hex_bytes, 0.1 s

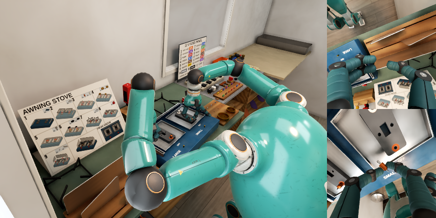R 171 637 878, 3 100 -3, 94 -2 35, 47, tips 0 -4 139, 12 18 147, -12 102 130. L -47 527 572, 0 100 0, -90 0 -43, 20, tips 0 19 129, 12 -18 131, -12 -18 131. Base. Camera 752, 3 55 83, 100 -5 0

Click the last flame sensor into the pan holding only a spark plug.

81C7EB8017EA7C68E4BEE800800800800800800800800800800800800800800800D65800800800800800800800800800800800800
